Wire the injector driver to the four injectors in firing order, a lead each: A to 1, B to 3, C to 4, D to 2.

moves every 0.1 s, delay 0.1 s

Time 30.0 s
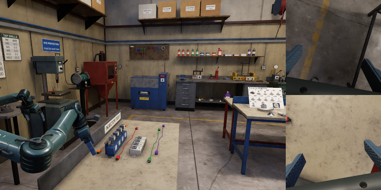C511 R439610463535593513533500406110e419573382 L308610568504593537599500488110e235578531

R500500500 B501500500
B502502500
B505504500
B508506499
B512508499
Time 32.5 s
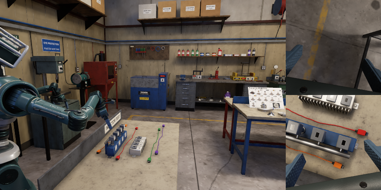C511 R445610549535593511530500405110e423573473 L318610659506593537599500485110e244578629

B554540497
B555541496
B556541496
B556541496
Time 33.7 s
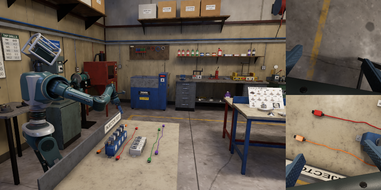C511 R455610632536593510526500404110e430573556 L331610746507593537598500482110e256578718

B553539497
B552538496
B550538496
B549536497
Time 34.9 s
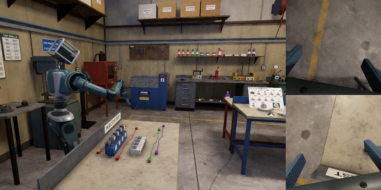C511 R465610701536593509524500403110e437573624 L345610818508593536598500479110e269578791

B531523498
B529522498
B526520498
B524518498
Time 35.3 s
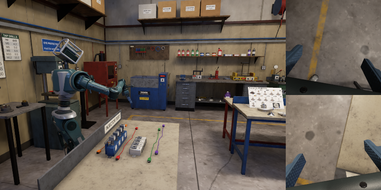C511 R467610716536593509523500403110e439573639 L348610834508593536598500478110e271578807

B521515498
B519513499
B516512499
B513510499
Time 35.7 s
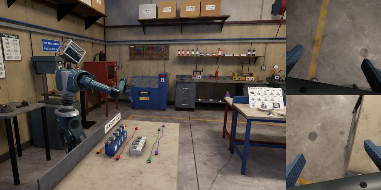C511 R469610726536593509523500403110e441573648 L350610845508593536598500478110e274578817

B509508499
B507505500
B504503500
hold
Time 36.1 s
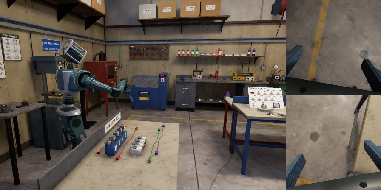C511 R469610730536593509522500403110e441573652 L351610849509593536597500478110e274578821

B503501498
B506503494
B511506491
B515508487
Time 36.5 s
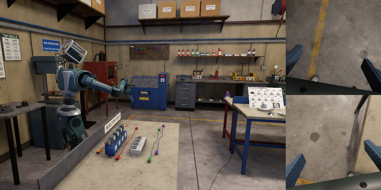C511 R470610730536593508521501402110e441573653 L353610851509593536597500477110e277578824

B520510484
B524512480
B528514477
B531516474
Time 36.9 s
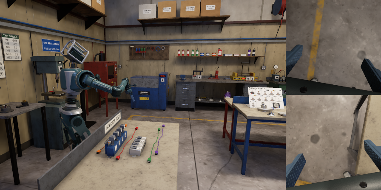C511 R475610732537593507516501401110e442573656 L364610858511593536596500472110e287578837

B535518471
B538519468
B542520465
B546522463
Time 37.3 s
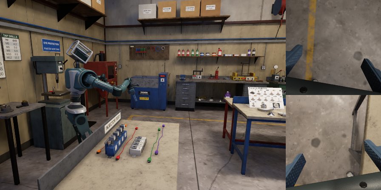C511 R483610734537593503508500400110e443573662 L384610870514593535593500463110e306578856

B550524460
B553525457
B554526454
B557527453
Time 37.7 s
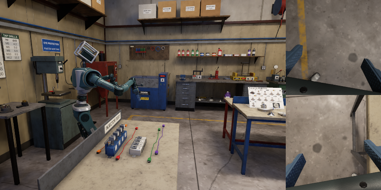C511 R494610737537593499495500400110e446573670 L412610883518593533588500452110e335578879

B560528451
B562529449
B564530447
B565531446
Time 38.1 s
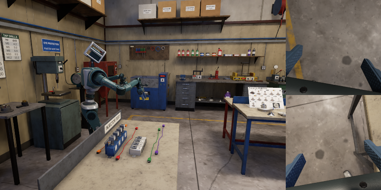C511 R507610737537593494483500402110e450573676 L444610893522593530581500441110e362578896

B567531445
B568531444
B569532443
B570533442
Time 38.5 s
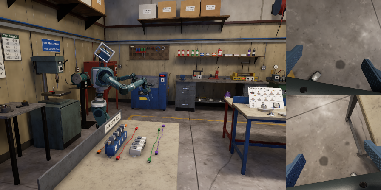C511 R523610734535593487465500406110e458573686 L490610899527593526569500428110e416578919

B571533442
B571532443
B570532443
B569532443
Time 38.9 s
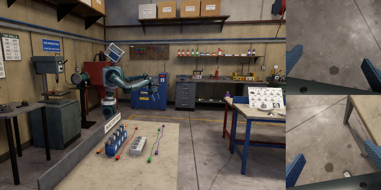C511 R539610730532593482450500414110e466573693 L534610898531593521556500417110e465578930

B568532443
B567531445
B567531446
B565531447
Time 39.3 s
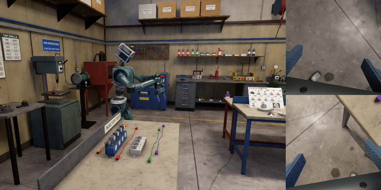C511 R553610723529593476436500423110e475573698 L576610889534593515541500409110e513578933

B563530447
B561529449
B559528451
B557527454
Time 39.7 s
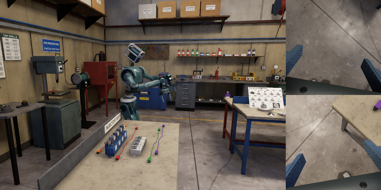C511 R564610714525593472425500434110e483573702 L613610875536593510527500404110e556578928

B554525456
B551524458
B547523461
B544522464
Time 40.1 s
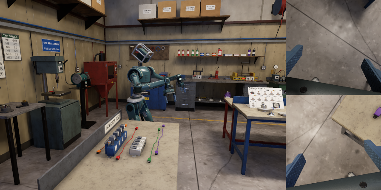C511 R573610705521593469417500444110e491573704 L642610859537593505514500401110e592578919

B540520466
B537518469
B534516472
B530515475
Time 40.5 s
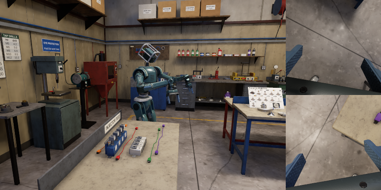C511 R579610699518593468413500452110e495573705 L660610846537593502505500400110e612578912

B525513479
B521511482
B518509485
B514507489
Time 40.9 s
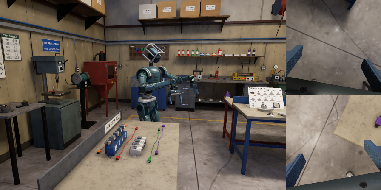C511 R582610694516593466409500458110e500573705 L674610834537593499498500400110e632578903

B509505493
B504502496
B502501498
B504502497
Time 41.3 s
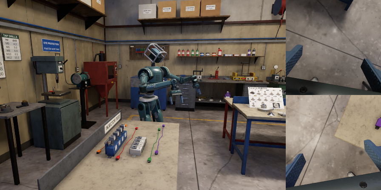C511 R583610692515593466408500460110e501573705 L678610831537593498496500400110e636578901

B508504494
B512506490
B516509486
B520511483
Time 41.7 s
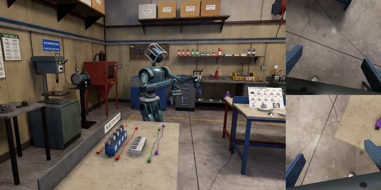C511 R584610690515593466408500462110e503573705 L682610827537593498494500400110e643578897

B525512480
B529514477
B532516473
B536518470
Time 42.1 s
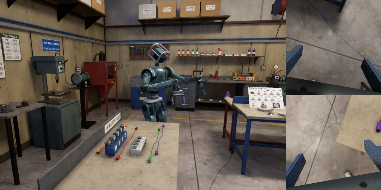C511 R587610685513593465405501467110e507573705 L693610815537593495488500401110e659578887

B539519468
B543521465
B546523462
B550524460
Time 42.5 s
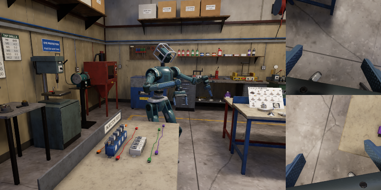C511 R591610677509593464403501477110e514573705 L710610796537593492478500402110e684578870

B552525458
B554526455
B558527452
B561528451
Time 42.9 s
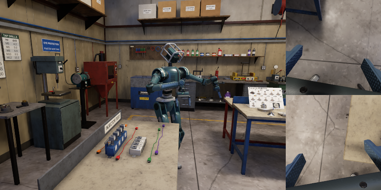C511 R595610667505593463401501488110e520573703 L726610772535593488468500405110e705578852

B562530450
B563530448
B565531446
B567531445
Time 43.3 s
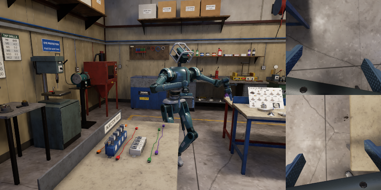C511 R598610651499593463400500505110e531573699 L745610733533593482452500412110e741578810

B569532444
B569532445
B570533444
B570533443
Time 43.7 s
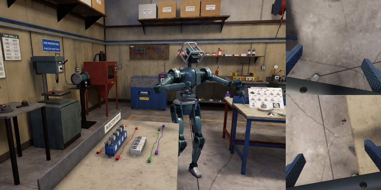C511 R599610635493593463402501521110e541573693 L757610692529593477439500421110e766578768

B570532442
B570532442
B569532444
B569532445
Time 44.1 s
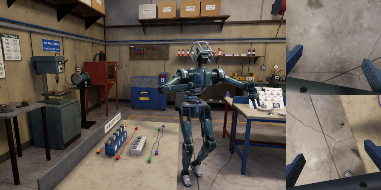C511 R596610619486593465407500537110e549573687 L761610648525593472426500433110e784578722

B568532445
B567531445
B565530447
B564530448
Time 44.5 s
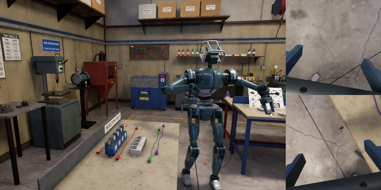C511 R592610605481593468414500552110e556573678 L760610606520593469416500446110e793578676

B561529450
B559528452
B557527454
B554526456
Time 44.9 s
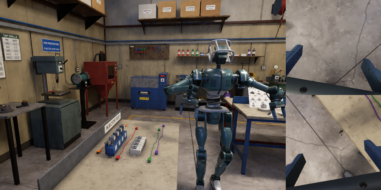C511 R585610592477593471423500564110e561573670 L752610569515593466409500458110e795578634

B551525458
B548524460
B545522463
B542520465
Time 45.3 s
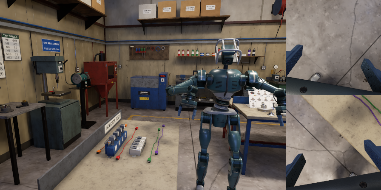C511 R579610582473593474431500573110e564573663 L741610540511593464405500470110e793578599

B539519468
B535517472
B530515475
B526514478
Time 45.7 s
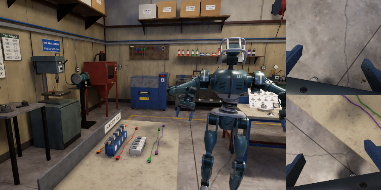C511 R573610575471593477438500579110e566573658 L731610518508593464402500479110e788578575

B523512481
B519510484
B515507488
B510505491
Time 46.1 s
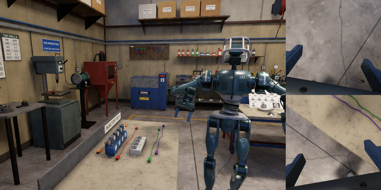C511 R570610572470593478442500582110e566573656 L725610507506593463401500483110e785578563

B506503495
hold
hold
hold
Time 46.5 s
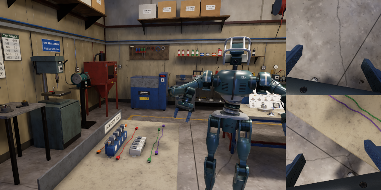C511 R569610571469593479444500583110e567573654 L722610504505593463401500485110e784578558

hold
hold
hold
B502502497
B505504492
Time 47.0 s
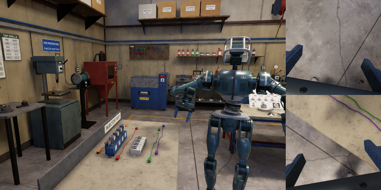C511 R569610572469593479444500583110e567573655 L722610503505593463401500485110e783578558

B509507486
B513510481
B517513475
B520515470
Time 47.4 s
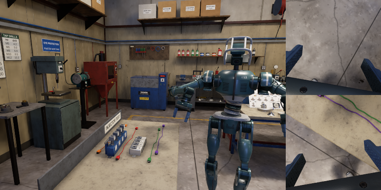C511 R566610572468593480448501586110e568573655 L716610496503593463400500491110e780578547

B523517466
B526520461
B530522455
B533524451
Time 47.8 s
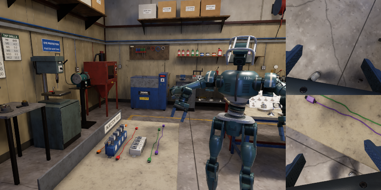C511 R560610574466593484458500591110e572573657 L700610482499593463400500502110e770578525

B536526447
B538528443
B541529439
B543531436
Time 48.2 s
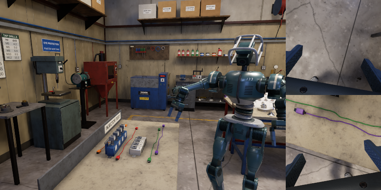C511 R553610579464593490474501597110e578573658 L675610464493593463402500519110e751578496

B545532433
B547534430
B549535428
B551536425
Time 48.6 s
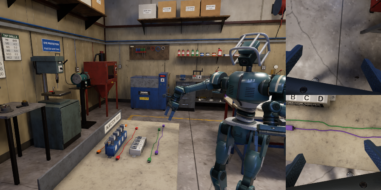C511 R544610586463593497494501600110e585573658 L641610448486593466408500538110e721578464

B552536424
B553536423
B553537423
B553537422
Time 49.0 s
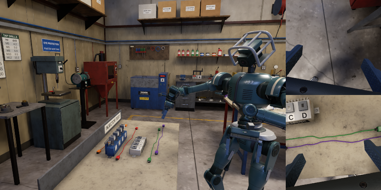C511 R536610595463593506517501599110e593573656 L600610440478593470419500558110e682578436

B554537421
B554537422
B553537423
B552536424
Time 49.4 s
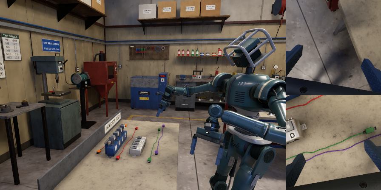C511 R531610606466593514539500592110e600573653 L557610440472593476434500575110e636578418

B550535426
B549535427
B548534429
B547533431
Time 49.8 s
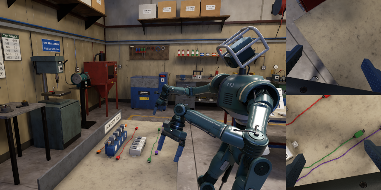C511 R529610618469593521558500582110e606573648 L519610450467593482452500588110e591578412

B544531435
B542530438
B539528442
B537527445
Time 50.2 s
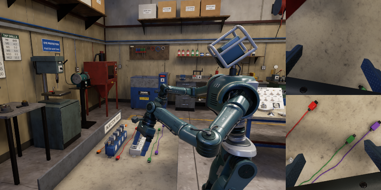C511 R529610628474593527572500569110e610573644 L487610465465593489469500595110e551578414

B534525450
B530523455
B527520459
B524518463
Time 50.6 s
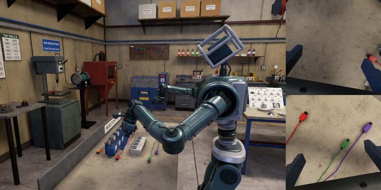C511 R530610635478593530581500559110e613573639 L466610479463593494482500598110e523578420

B521516468
B517514474
B514511479
B510508485
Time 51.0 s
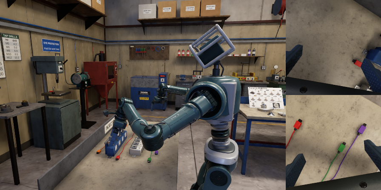C511 R531610639480593532585500552110e614573637 L455610489463593497490500600110e506578425

B507505490
B503502495
hold
hold
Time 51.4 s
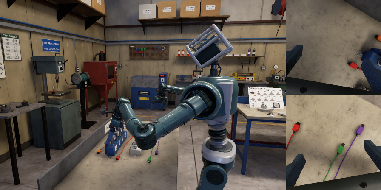C511 R531610640481593532586500550110e614573636 L453610492463593497492500600110e503578427

hold
hold
R498501499500501500460 L504501501500496500460
R497503497500503500460 L509503502500492500460
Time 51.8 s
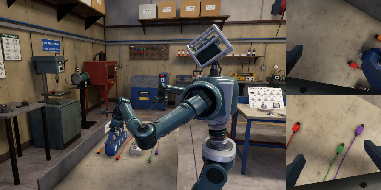C511 R531610640481593532587500550108e614574636 L453610492463593497490500600109e503578427

R497506495501507500460 L520507507500484500460
R497510493501511500460 L531511513500477500460e494504515
R498515491501514500460 L542517520500473500460e490500521
R500518489501515500460 L547522524500471500460e487497526
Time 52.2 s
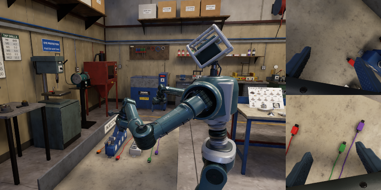C511 R530613638485593535592500540076e611575635 L463613495465593488466500594077e502580431

R502522489501515500463 L550527527500471499463e487498532
R503524490501514500500 L550528528501472499500e488498537
R504525489501514500500 L551528528501472500500e489499539
R504527488501515500500e492508495 L551527527500472500500e491499542
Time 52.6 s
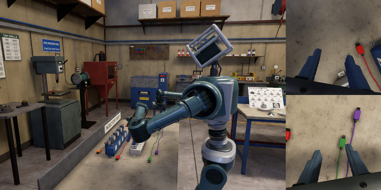C511 R531624633494592539599500516036e606582632 L487626508474593473428500569037e496579448

R503528488501516500500e490504496 L551525524500471500500e494500541
R502528489501516500500e488502496 L548523520501470500500e498500536
R501529492501516500500e489507493 L539524512501472499500e500501526
R500527497501514501500 L528523505500476499500e500500515
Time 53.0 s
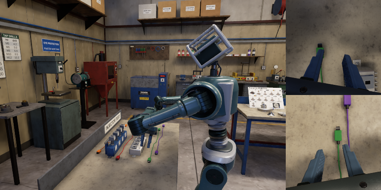C511 R532636628503591540600500492035e601584629 L506637516487593465406500534036e494579463

R500521501500510500500 L516519500500483499500e500499506
R500513502500506500500 L507512498501490500500e499498501
R499506502 L502506498
L500502499
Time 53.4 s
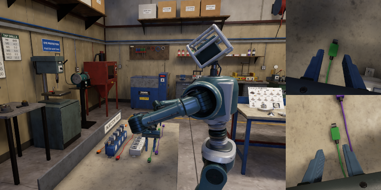C511 R532643629508591540598500482035e600587627 L511643516493593463402500518036e494579465

hold
hold
R502505504500501500500 L500506500
R505511509500502500500 L500513500500501500500
R507518513500502500500 L499519500
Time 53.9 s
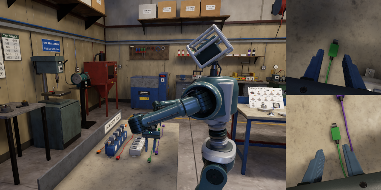C511 R532644630508591540598500481035e600588627 L511644515493593463402500518036e495580465

R508521515500502500500 L499522499500501500500
R506521514 L499522496
R503518510500501500500 L499518495
R502514507 L499514495
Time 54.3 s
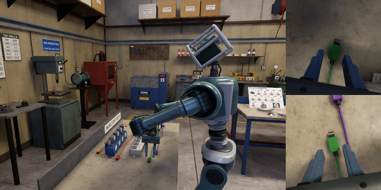C511 R535653635509591540598500479035e603589627 L510653515493593463402500519036e496583465

R501510505 L499509496
R501506503 L499504498
L500502499
hold
